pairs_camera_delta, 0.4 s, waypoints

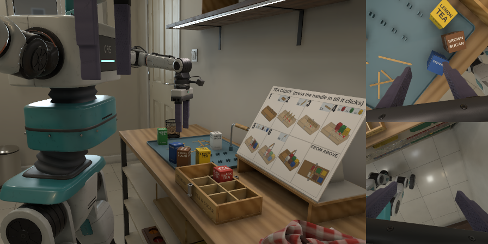R -115 -83 448, -1 98 21, -11 21 -97, 128. L -3 23 1221, 0 98 20, -38 19 -91, 68. Base. Camera 432, 1 -98 -21

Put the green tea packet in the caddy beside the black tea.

R: rotation rx=-0.1 ry=+0.0 rz=+0.0 | L: position x=-56 y=-24 z=+129 rotation rx=+0.6 ry=-18.3 rz=-3.3 | base forward=+0 left=+0 turn_left=+0.0
